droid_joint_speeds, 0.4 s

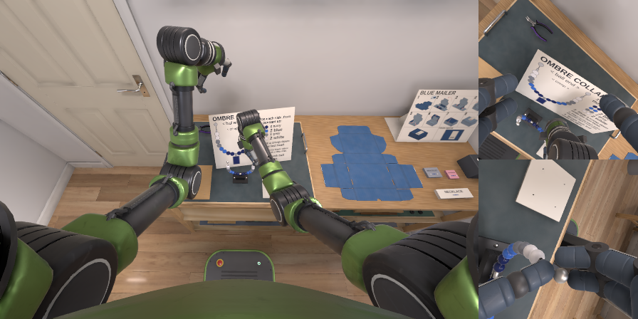R joints -21 27 70 1 -92 167, 536 -68 982, -48 -32 -81, -68 -45 58, 5, tips 0 -12 129, 12 6 129, -12 14 131. L joints -11 37 113 20 -97 141, 666 96 1328, 41 8 -91, 56 -81 18, 72, tips 0 45 145, 12 -43 147, -12 -44 146. Torso joints 780. Base. Camera 103 1 1769, 50 1 -87, 1 -100 0

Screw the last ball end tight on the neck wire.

[-0.17, -0.12, 0.19, 0.09, -0.12, -1.29, 0.90, 0.000, -0.005, 0.003, 0.000, 0.014, 0.002, 0.000, -0.001, 0.001, 0.00, 0.00, 0.00, 0.00, 0.00, 0.00, 0.43, 0.000, 0.000, 0.000, 0.000, 0.000, 0.000, 0.000, 0.000, 0.000, 0.000, 0.000, 0.000, 0.000]
